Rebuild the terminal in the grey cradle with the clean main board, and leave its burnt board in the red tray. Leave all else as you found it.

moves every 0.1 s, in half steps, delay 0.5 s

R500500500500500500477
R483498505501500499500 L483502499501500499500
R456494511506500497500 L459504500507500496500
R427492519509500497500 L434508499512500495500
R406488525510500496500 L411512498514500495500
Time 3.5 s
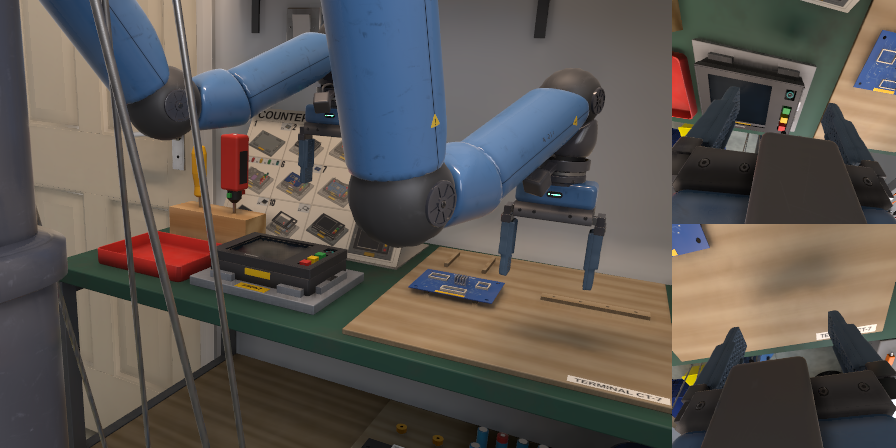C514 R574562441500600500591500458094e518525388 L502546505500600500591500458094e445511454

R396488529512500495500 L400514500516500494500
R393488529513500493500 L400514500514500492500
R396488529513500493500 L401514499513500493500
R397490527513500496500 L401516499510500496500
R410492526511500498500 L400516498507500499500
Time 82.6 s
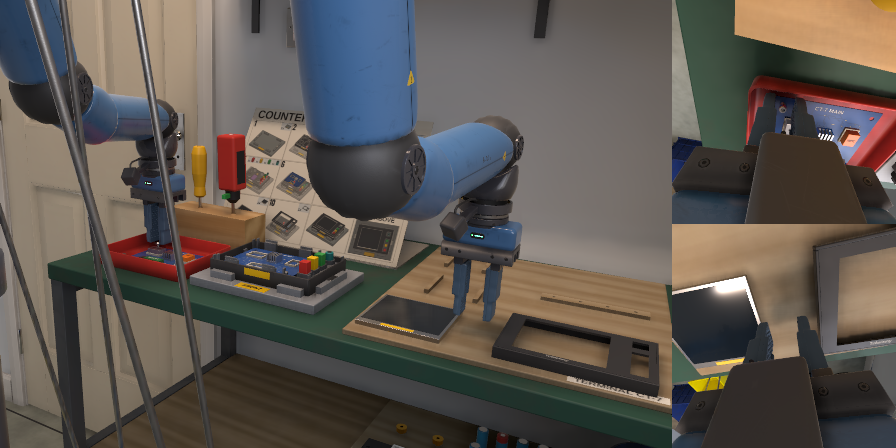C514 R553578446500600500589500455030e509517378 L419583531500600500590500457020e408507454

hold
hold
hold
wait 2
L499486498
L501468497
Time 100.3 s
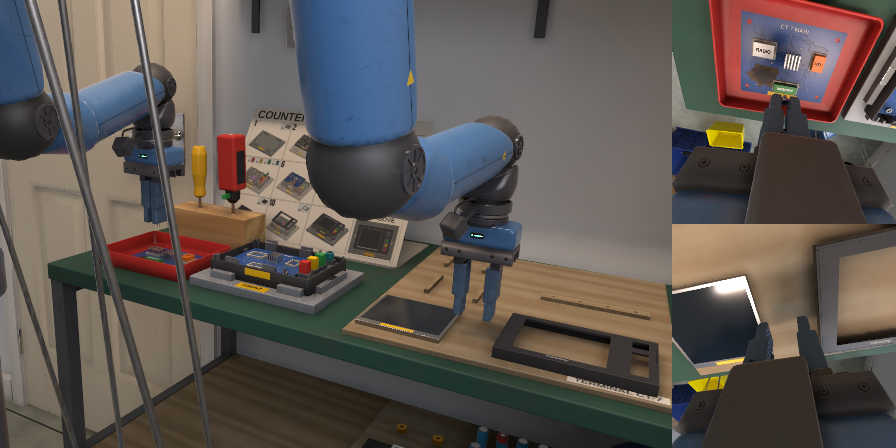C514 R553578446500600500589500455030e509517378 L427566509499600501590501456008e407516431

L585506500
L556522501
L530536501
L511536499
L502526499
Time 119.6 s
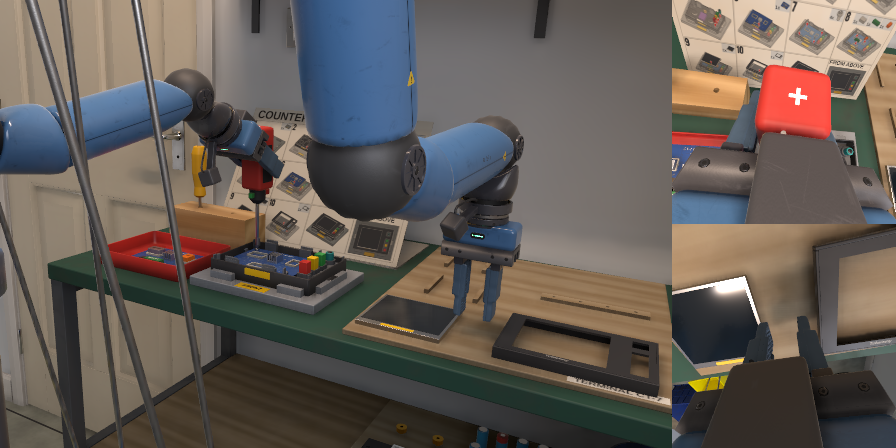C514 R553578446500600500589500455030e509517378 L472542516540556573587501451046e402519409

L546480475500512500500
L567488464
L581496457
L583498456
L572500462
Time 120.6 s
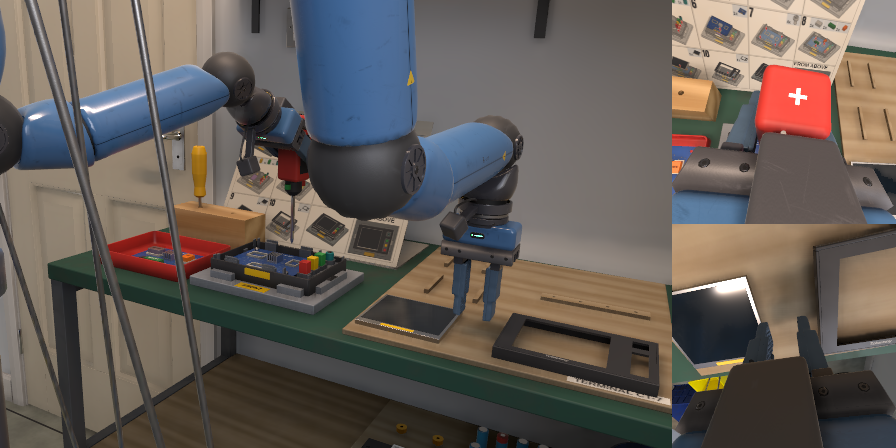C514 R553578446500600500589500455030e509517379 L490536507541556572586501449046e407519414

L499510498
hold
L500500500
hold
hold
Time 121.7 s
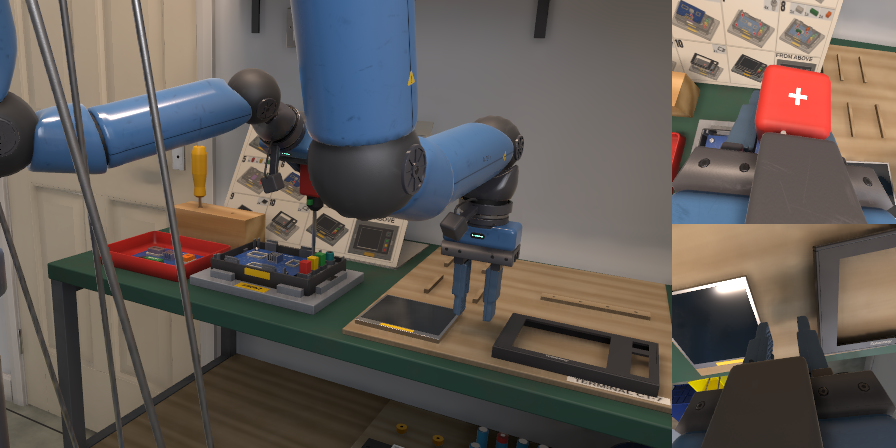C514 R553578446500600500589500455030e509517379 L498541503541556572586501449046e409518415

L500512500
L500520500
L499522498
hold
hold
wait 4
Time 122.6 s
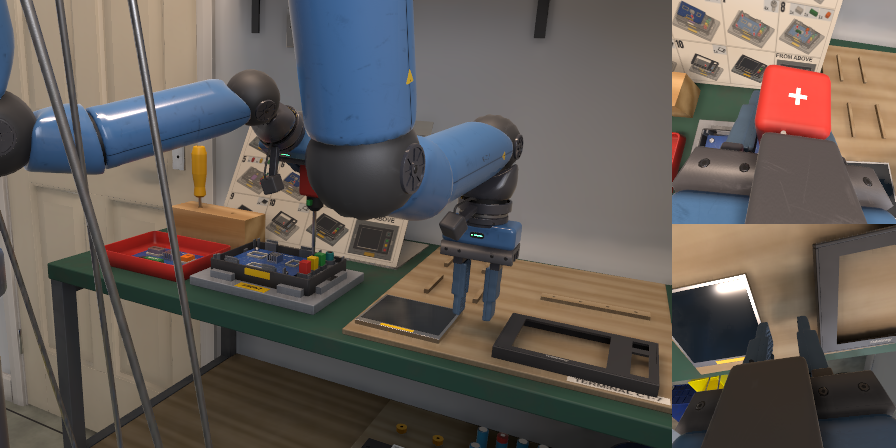C514 R552578445500600500589500455030e509517379 L498541503542555572586502449046e409518415

hold
hold
hold
hold
hold
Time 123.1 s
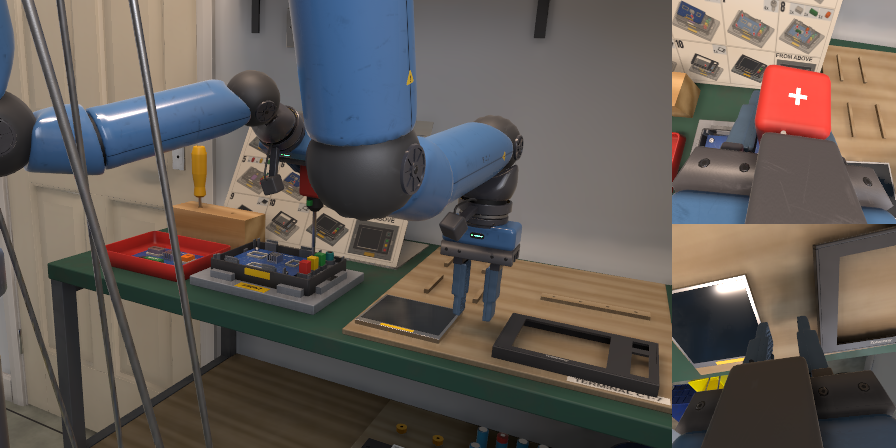C514 R552578446500600500589500455030e509517379 L498541503542555572586502449046e409518415

hold
hold
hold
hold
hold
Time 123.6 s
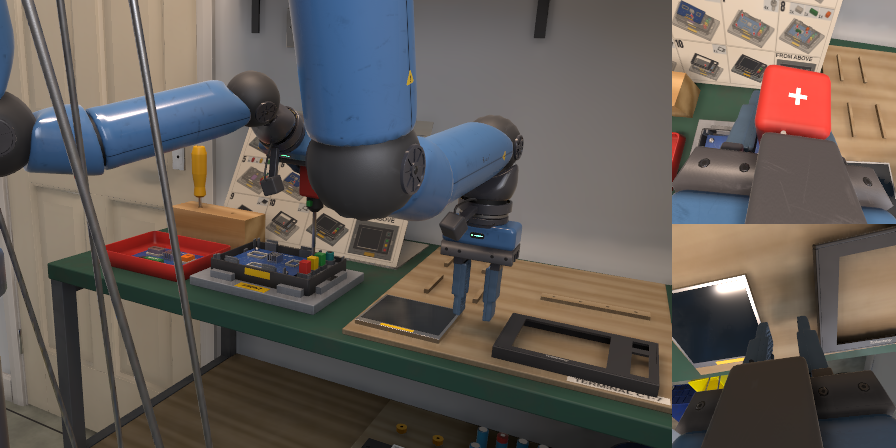C514 R552578446500600500589500455030e509517379 L498541503542555572586502449046e409518415

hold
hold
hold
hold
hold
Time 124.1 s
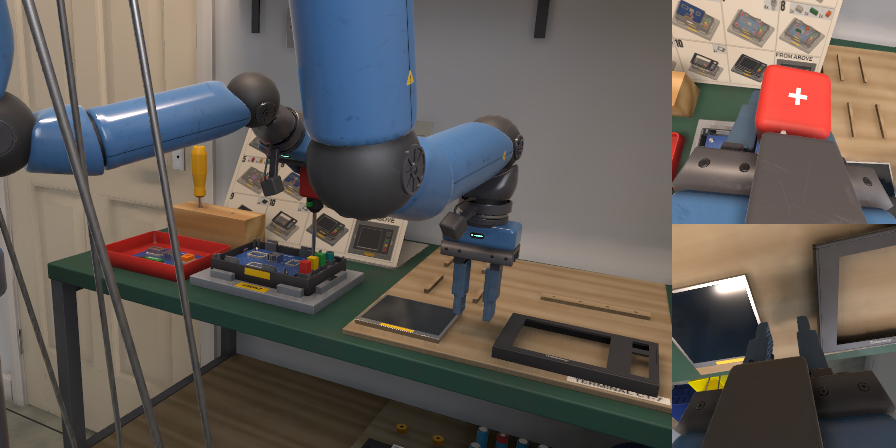C514 R552578446500600500589500455030e509517379 L498542503542555572586502449046e409518415

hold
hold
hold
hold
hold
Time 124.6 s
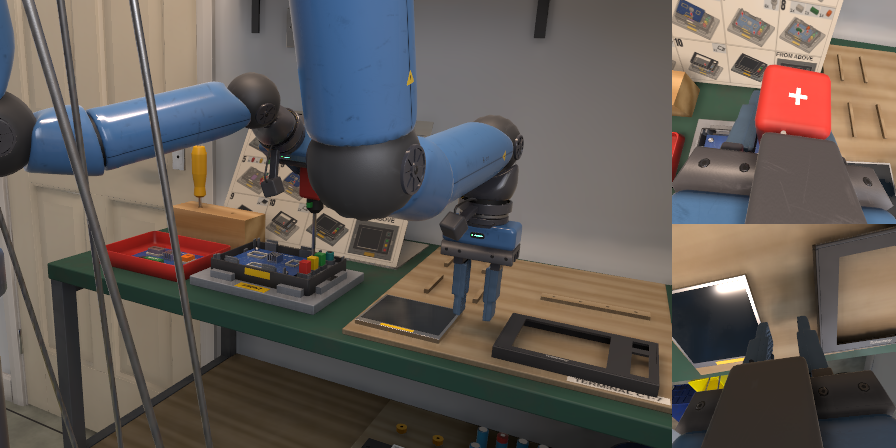C514 R553578446500600500589500455030e509517379 L498542503541556572586501449046e409518415

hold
L502514499499506503500
hold
hold
L502508499
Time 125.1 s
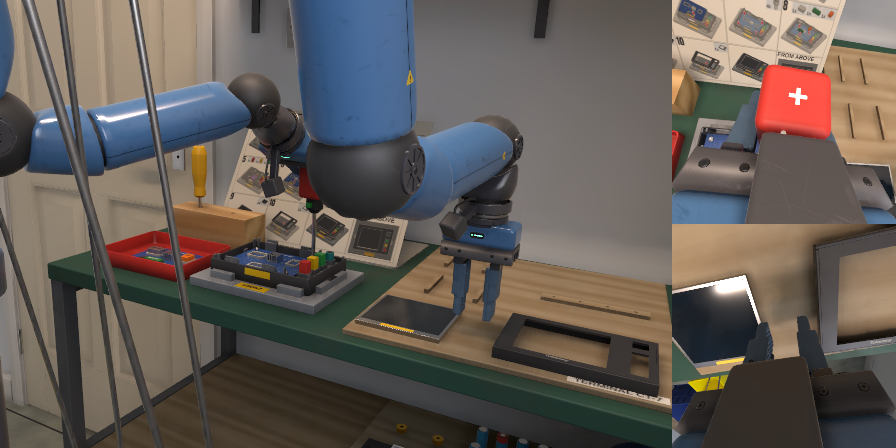C514 R552578446500600500589500455030e509517379 L497542503541556573587501451046e409518415

L502502499
L500500500498500501500
L500498500498494501500
L498496501500492500500
L497492499500490500500
L498480496500498500500
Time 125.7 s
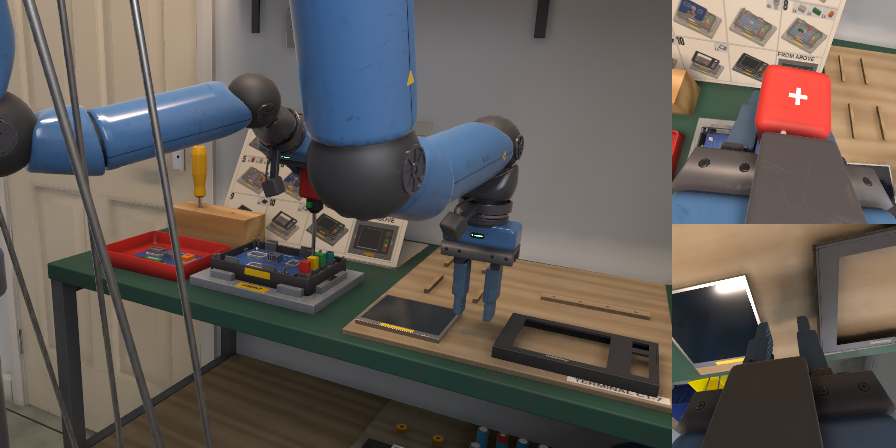C514 R553578446500600500589500455030e509517379 L497542503541556572587501451046e409518415

L497472490500506500500
L486474471500510500500
L474480448500512500500
L467488429
L463496420
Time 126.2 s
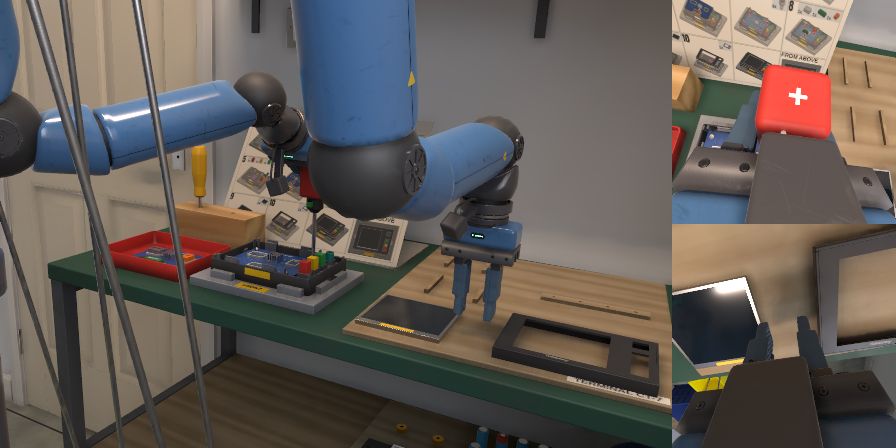C514 R553578446500600500589500455030e509517379 L497542503536556574590501456046e410518415

L469506437
L481514462
L492516484
L500516496
L500514500
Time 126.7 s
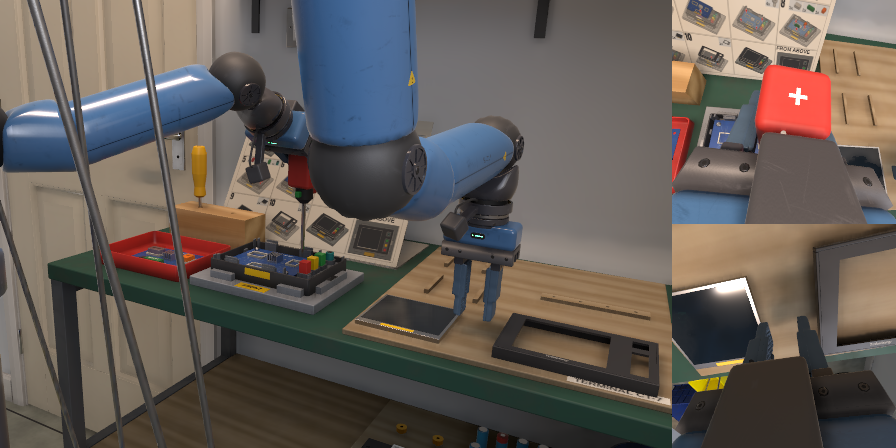C514 R553578446500600500589500455030e509517379 L493536493542557571586501449046e402519410

L500510500
L499504498
L499500498
hold
hold
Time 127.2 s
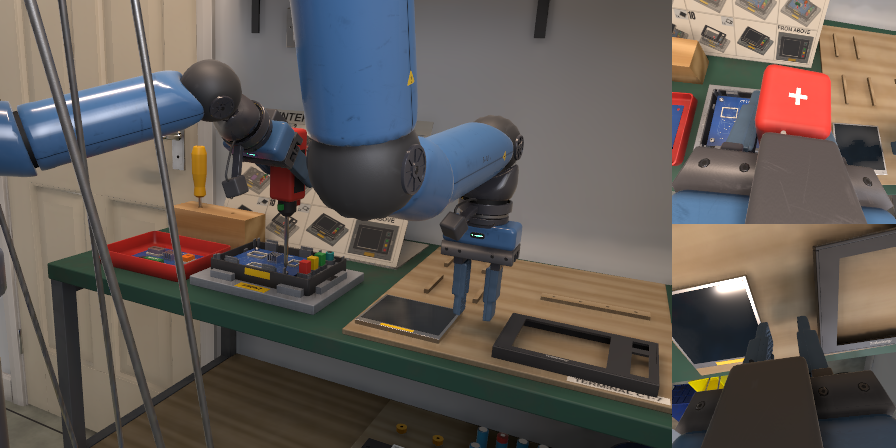C514 R553578446500600500589500455030e509517379 L488540483542556571586501449046e393518405

L499512498
L499520498
L499522498
hold
hold
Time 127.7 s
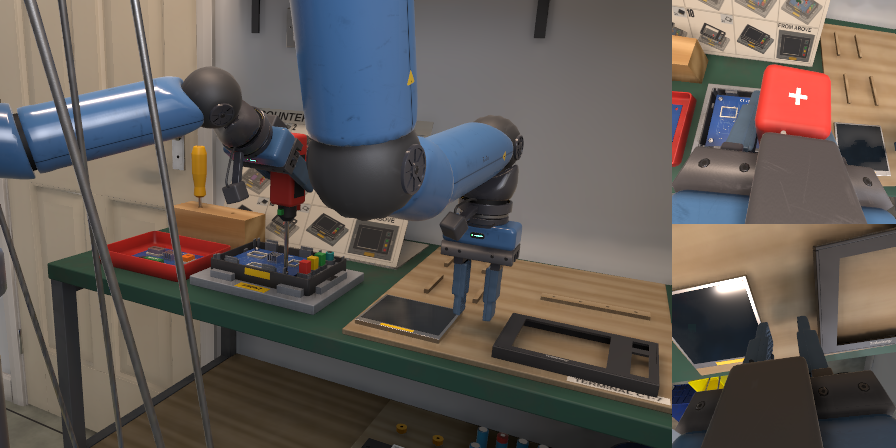C514 R553578446500600500589500455030e509517379 L488541484542556571586501449046e393518405

hold
hold
hold
hold
hold
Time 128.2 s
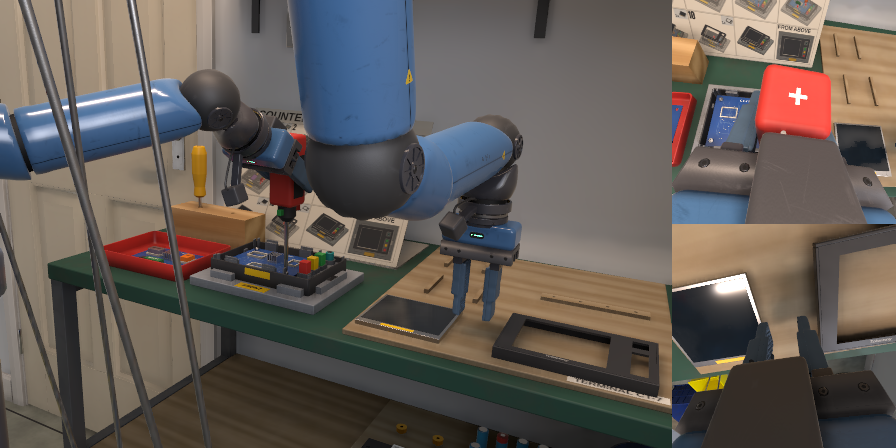C514 R552578445500600500589500455030e509517379 L488541483542555572586502449046e393518405

hold
hold
hold
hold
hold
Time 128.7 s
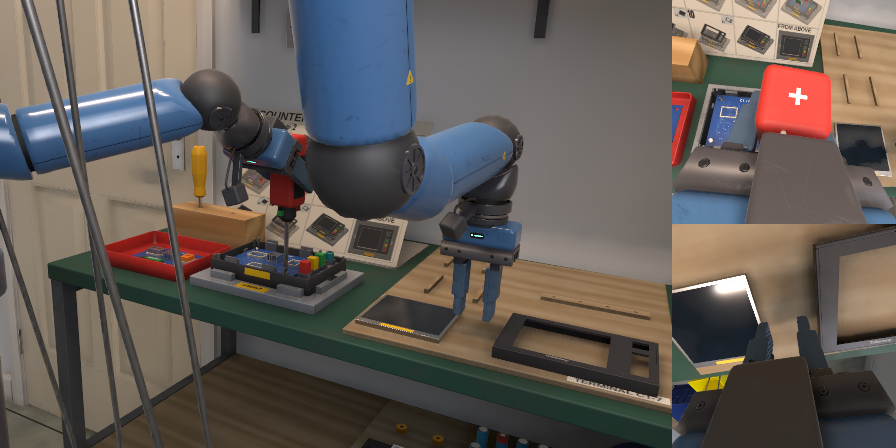C514 R552578446500600500589500455030e509517379 L488541483542555572586502449046e393518405

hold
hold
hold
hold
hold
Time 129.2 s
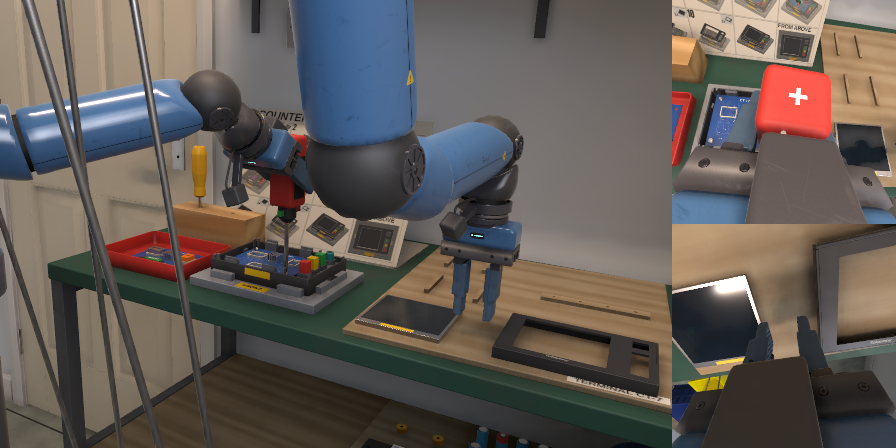C514 R552578446500600500589500455030e509517379 L488541483542555572586502449046e393518405

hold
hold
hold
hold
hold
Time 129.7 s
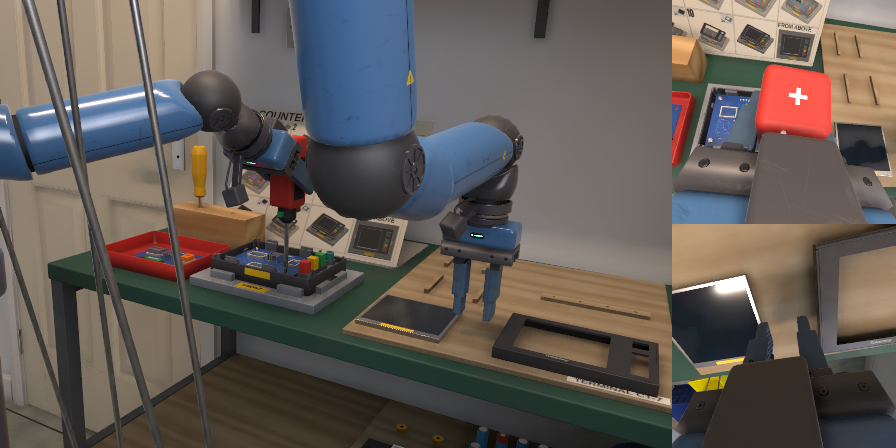C514 R552578446500600500589500455030e509517379 L488542483542556572586502449046e393518405

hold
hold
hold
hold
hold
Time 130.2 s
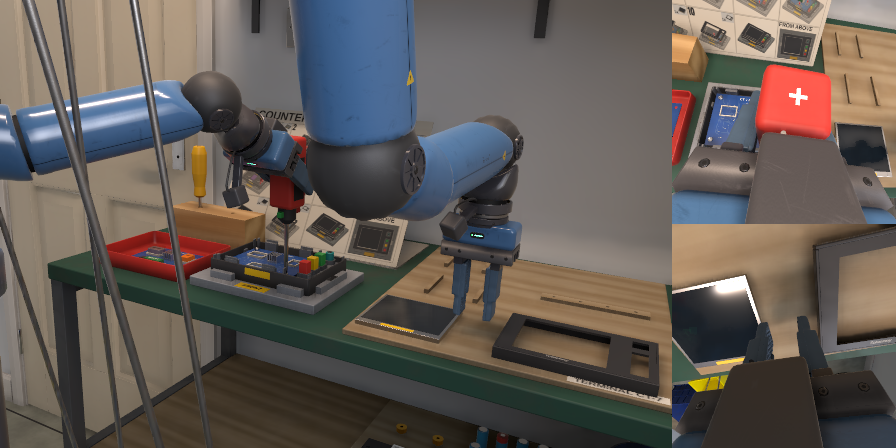C514 R552578446500600500589500455030e509517379 L488542483541556572586501450046e393518405

L502508499
L502502499
L500500500498500501500
L500498500500494500500
L498496501500492500500
L498492501500490500500
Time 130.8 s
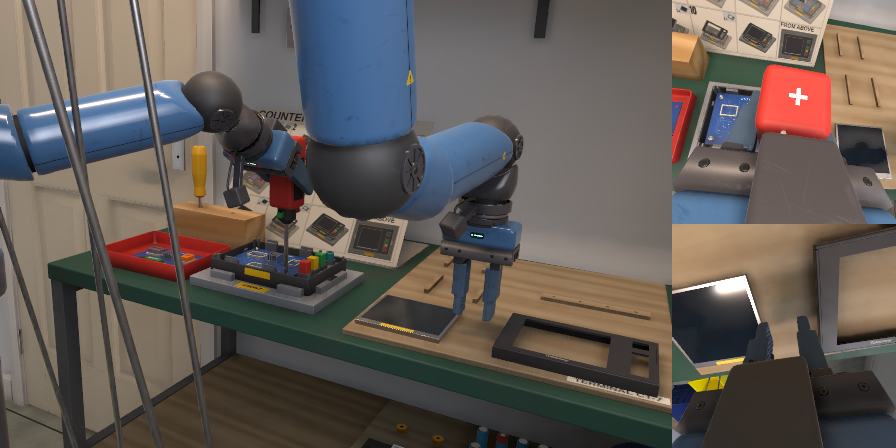C514 R552578446500600500589500455030e509517379 L488542483541556572587501451046e393518405

L498480501500498500500
L496472502501506502500
L479474511500510500500
L456480520500512500500
L433488531
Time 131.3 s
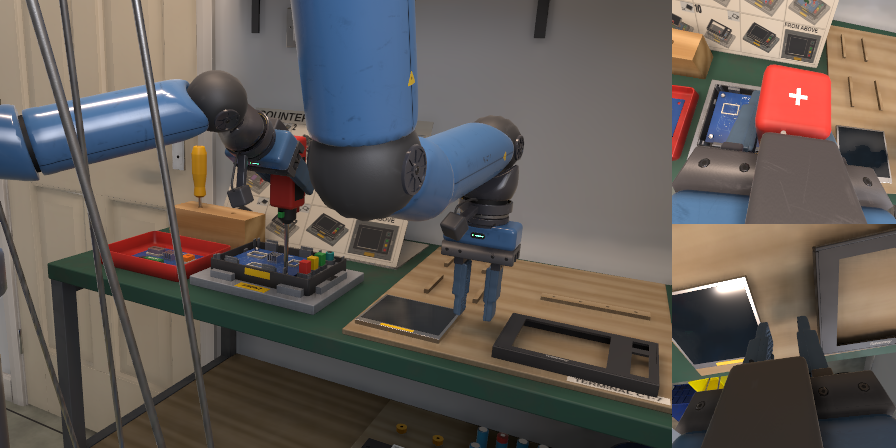C514 R553578446500600500589500455030e509517379 L487542484537556574589501455046e394518406

L419494538
L417498539
L428502536
L450508525
L471514514
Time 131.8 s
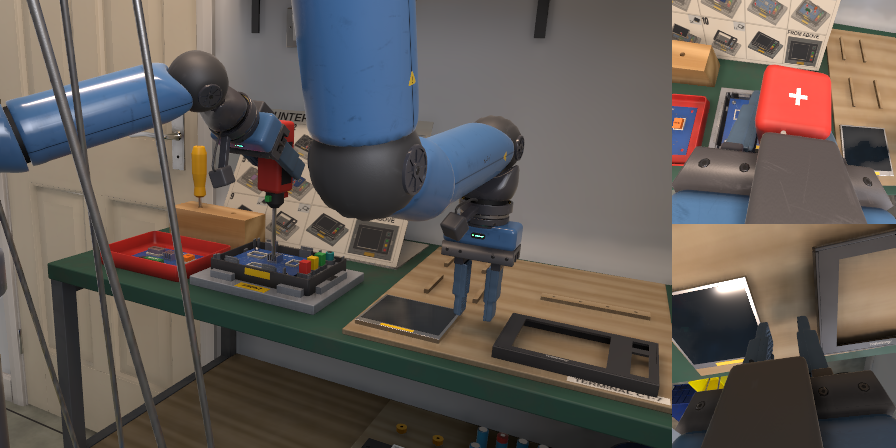C514 R553578446500600500589500455030e509517379 L481536487542557571586501449046e391518403

L489516505
L497512499
L499510498
L499510498
hold
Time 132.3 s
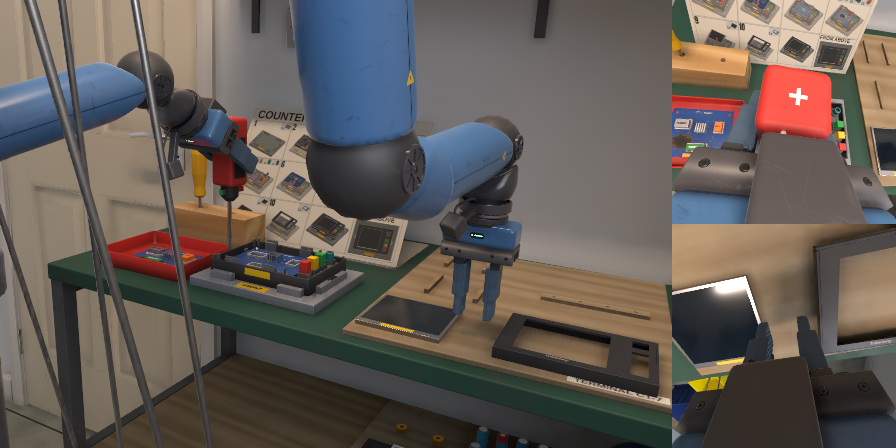C514 R553578446500600500589500455030e509517379 L463538496542557571586501449046e388516393

L499502498
hold
hold
L500512500
L500520500
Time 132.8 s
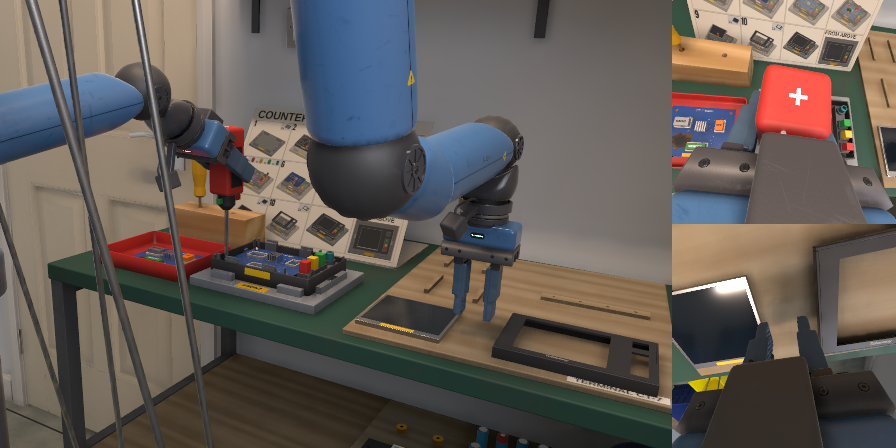C514 R553578446500600500589500455030e509517379 L462541497542556571586501449046e388516392

L498522501
L498522501
hold
hold
hold
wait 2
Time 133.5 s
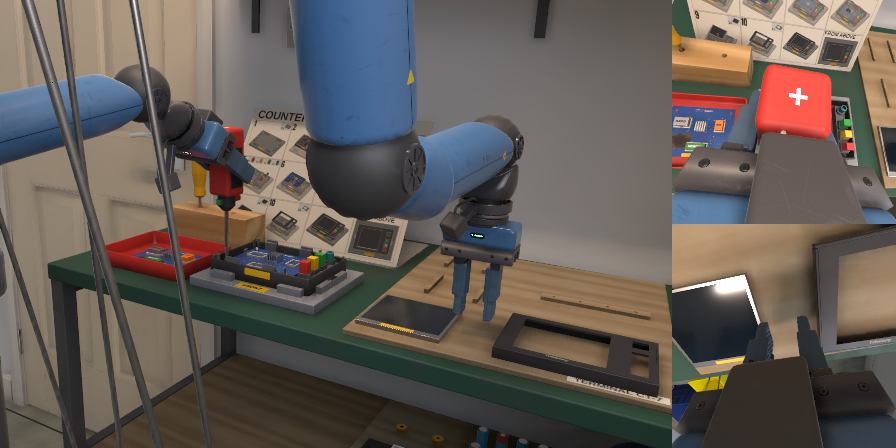C514 R552578445500600500589500455030e509517379 L462541496542555572586502449046e388516392

hold
hold
hold
hold
hold
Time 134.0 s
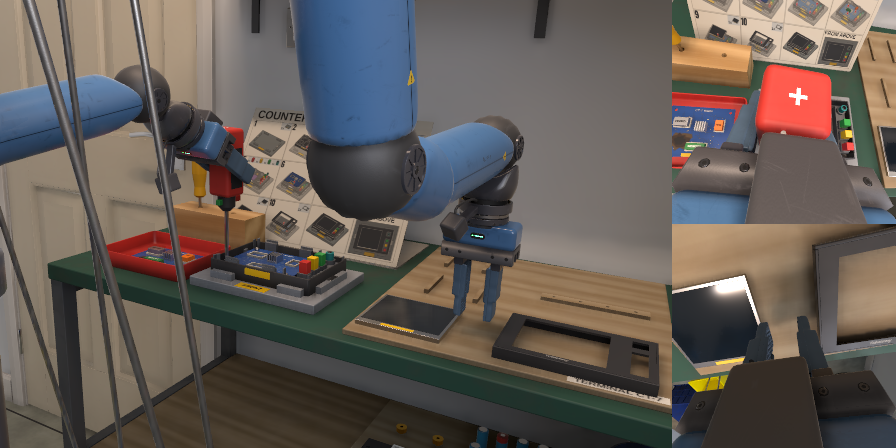C514 R553578446500600500589500455030e509517379 L462541496542556572586502449046e388516392

hold
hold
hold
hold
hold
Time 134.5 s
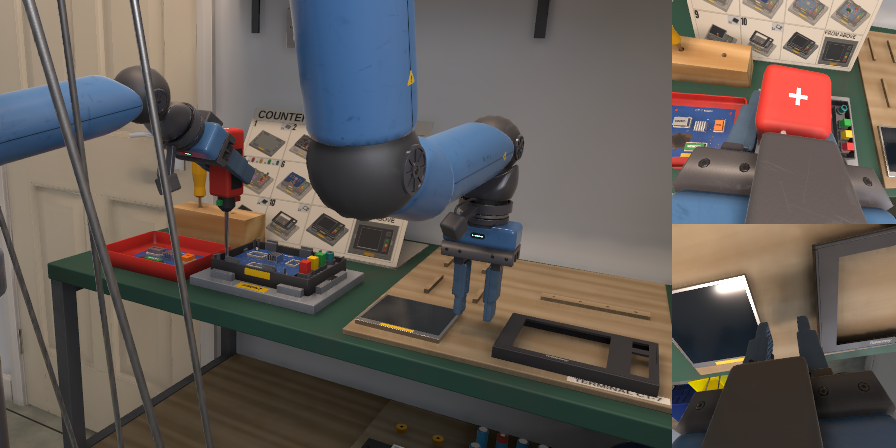C514 R553578446500600500589500455030e509517379 L462541496542556572586502449046e388516392

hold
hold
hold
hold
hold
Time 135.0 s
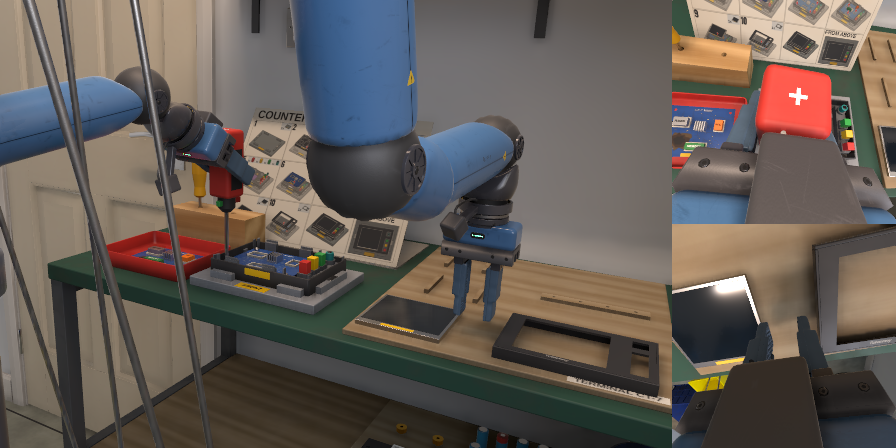C514 R553578446500600500589500455030e509517379 L462542496542556572586501449046e388516392

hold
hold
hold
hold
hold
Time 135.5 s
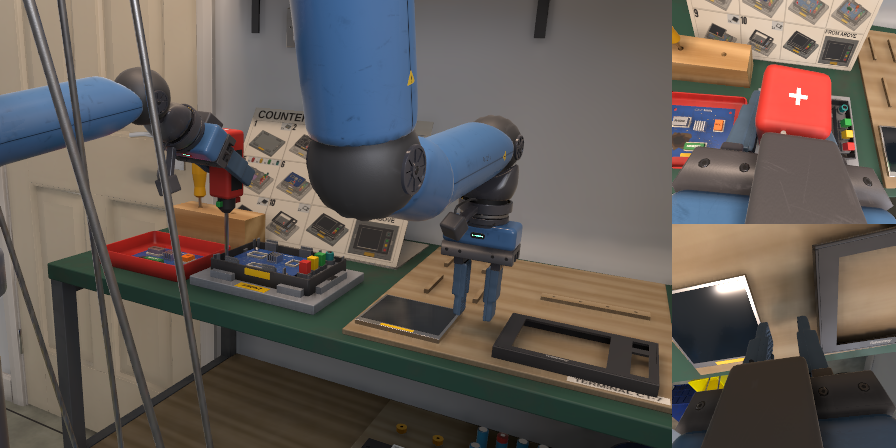C514 R553578446500600500589500455030e509517379 L462542496542556572586501449046e388516392

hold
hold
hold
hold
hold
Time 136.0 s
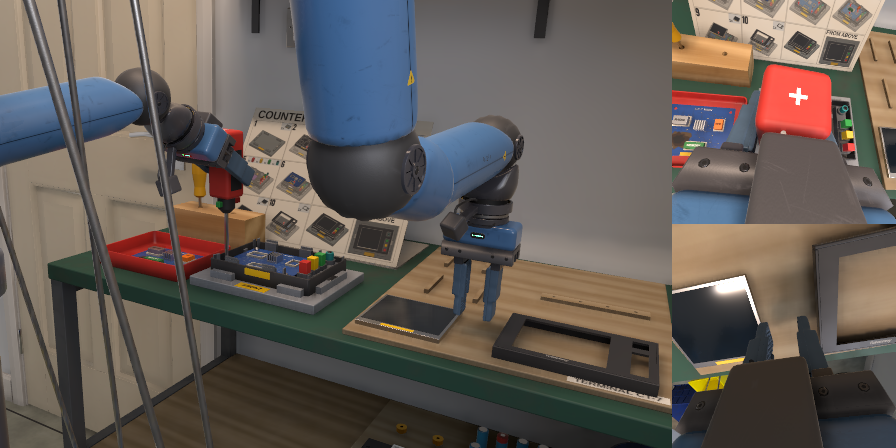C514 R553578446500600500589500455030e509517379 L462542496541556572587501450046e388516392

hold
L502508499
L502502499
L500500500499500503500
L500498500499494503500
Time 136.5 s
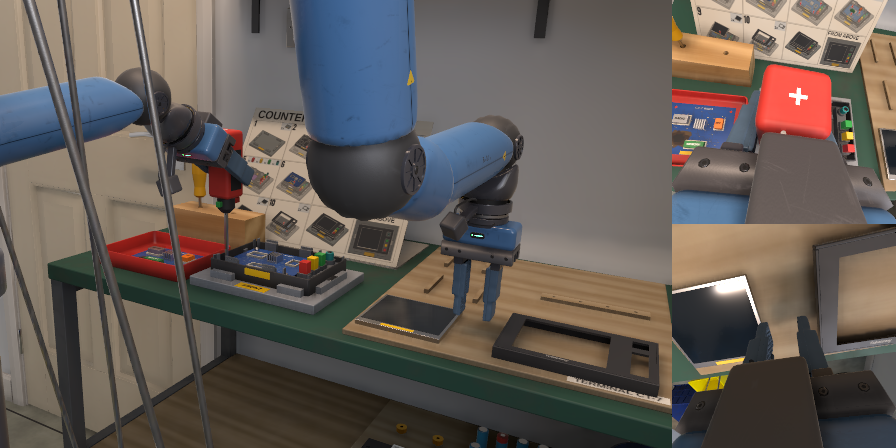C514 R553578446500600500589500455030e509517379 L462542496541556572587501451046e388516392

L498496501500492500500
L497490499500490500500
L498470501500496500500
L501450506500504500500
L501436529500510500500
L500434554500510500500
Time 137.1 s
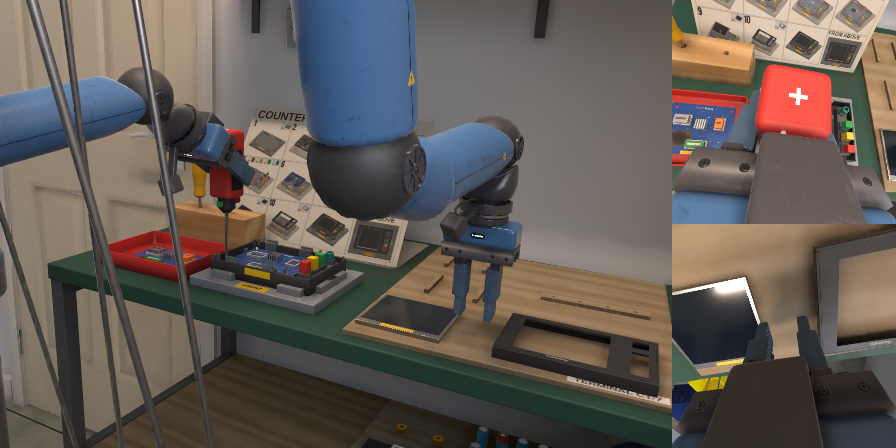C514 R553578446500600500589500455030e509517379 L462542497539556573588501452046e388516393

L497452580
L494476597502496499500
L492490605502492499500
L490496606500494500500
L485498604
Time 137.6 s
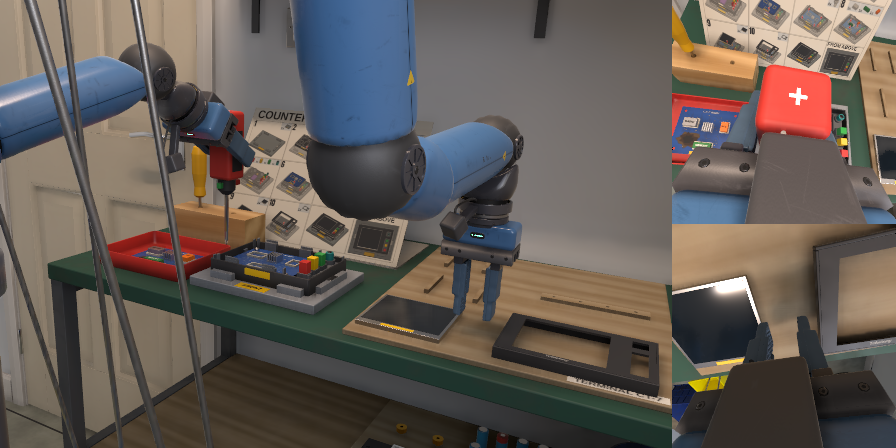C514 R553578446500600500589500455030e509517379 L461533499539557573588501452046e391517395

L480498599501498502500
L479500589
L482504572
L487516546
L493524526
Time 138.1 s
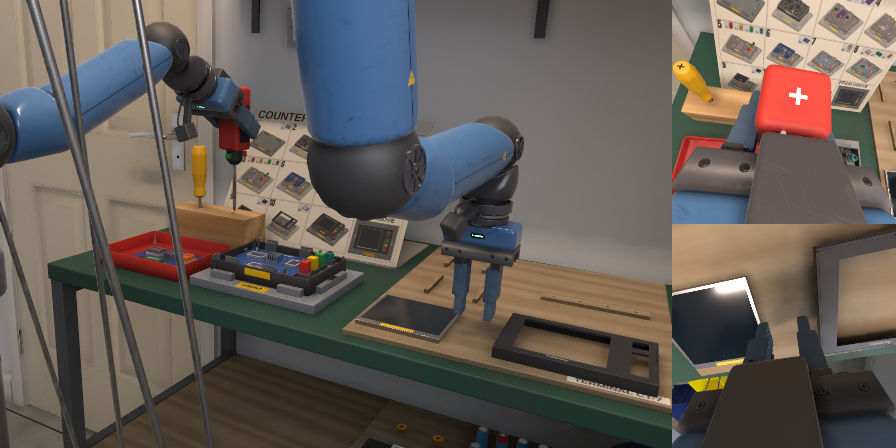C514 R553578446500600500589500455030e509517379 L460526525538556573588501453046e404519414

L497516508
hold
hold
hold
L500510500499500498500
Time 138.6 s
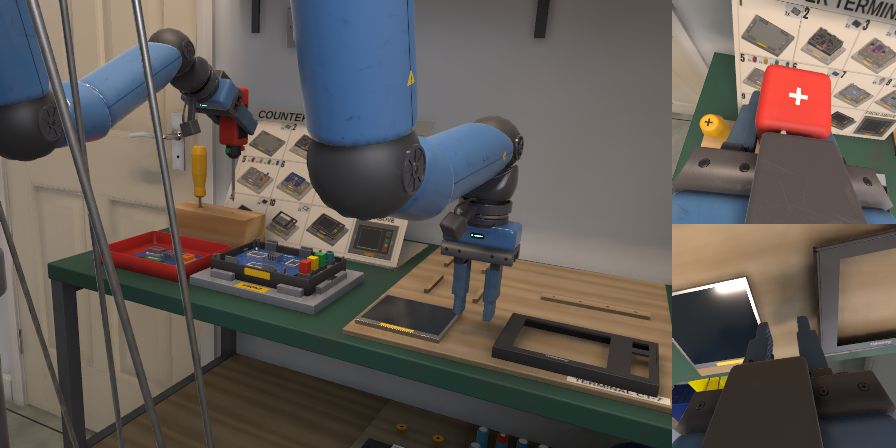C514 R553578446500600500589500455030e509517379 L456528548537557573589501454046e409516431

L500522500
L500530500
L499532498
L499542498
L499550498
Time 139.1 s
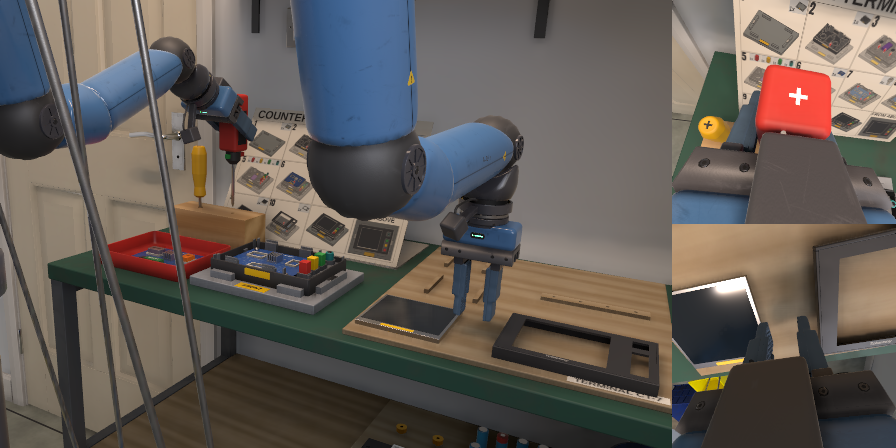C514 R553578446500600500589500455030e509517379 L455530549537556574589502454046e409516431

L499546498
L498536496
L498526496
L501518497500500500524
hold
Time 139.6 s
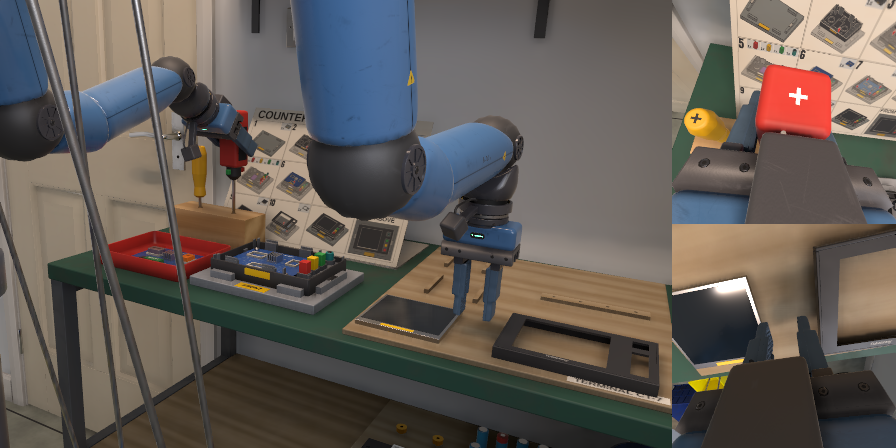C514 R553578446500600500589500455030e509517379 L455540549538556573589501454046e409516430

L499500498
hold
hold
hold
hold
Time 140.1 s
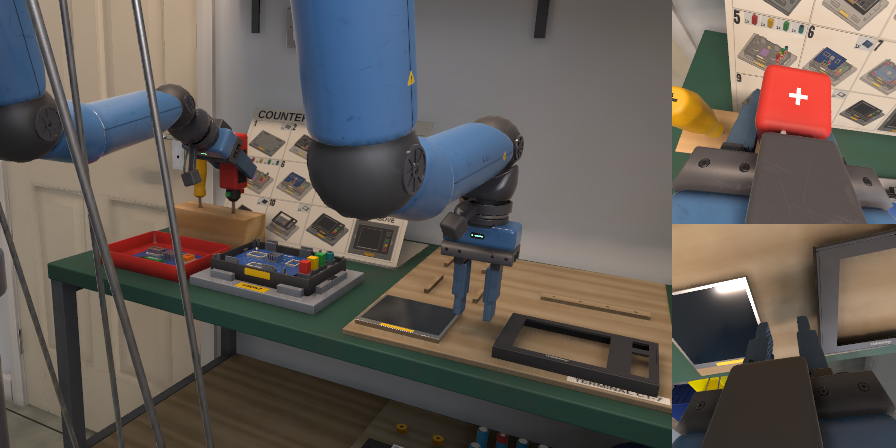C514 R553578446500600500589500455030e509517379 L455549549538556574589501454046e409516430

hold
hold
hold
L488498477
L474496453
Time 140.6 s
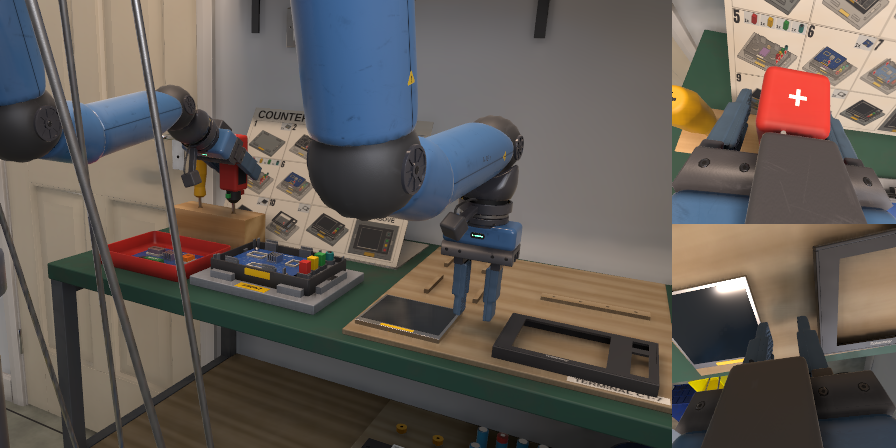C514 R553578446500600500589500455030e509517379 L455549549538556574589501454070e409516430

L461498439
L456504439496500502466
L462514454484500508500
L469520473473498513500
L471526483467498514500
L468532485466498517500
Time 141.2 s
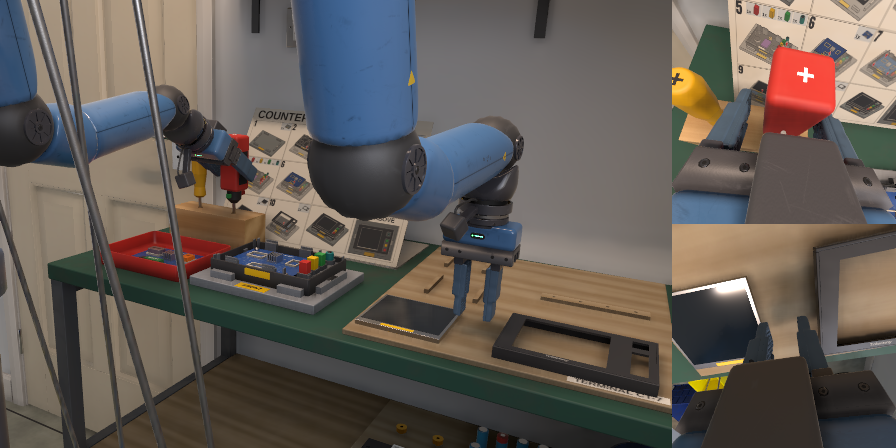C514 R553578446500600500589500455030e509517379 L453549544538557573589501454070e407518424

L465532484466498517500
L462532483466498517500
L462530481466500517500
L462530481466500517500
L463530480466498517500
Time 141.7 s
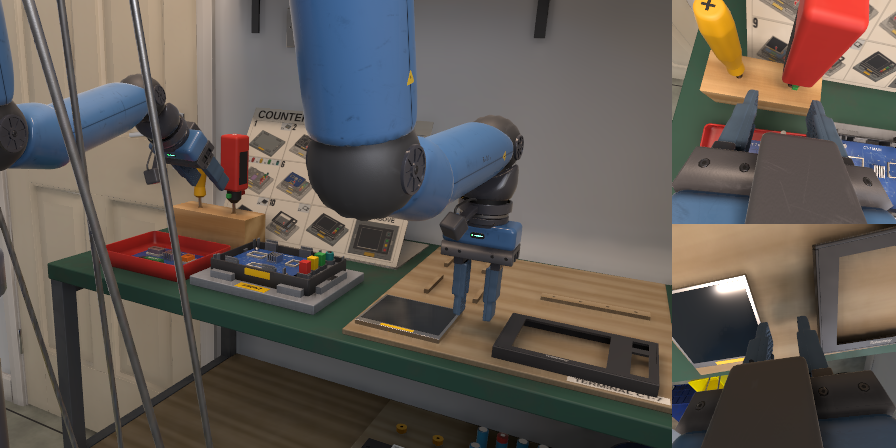C514 R553578446500600500589500455030e509517379 L442553532532571563589500455049e404518418

L466530481466498517500
L471526483466498517500
L475522486466498517500
L478518487470500515500
L480518487475500512500
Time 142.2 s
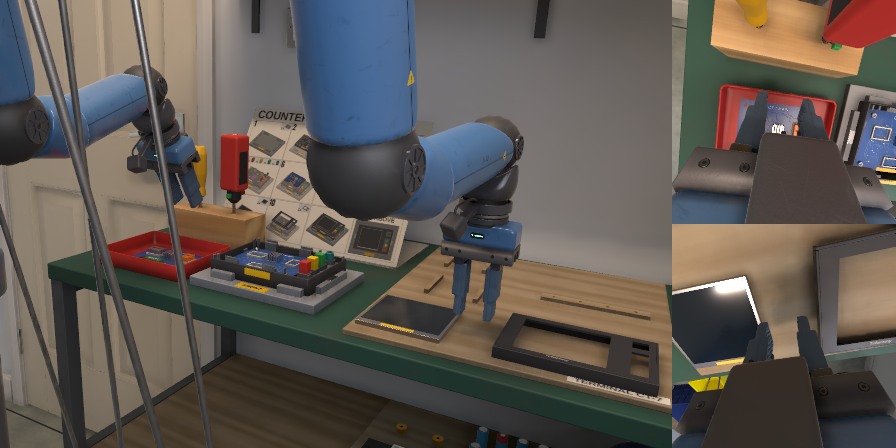C514 R553578446500600500589500455030e509517379 L432562528519591537590500455036e406517428

L481530489486500507500
L480542492495500503500
L486544494
L492540497
L495524498
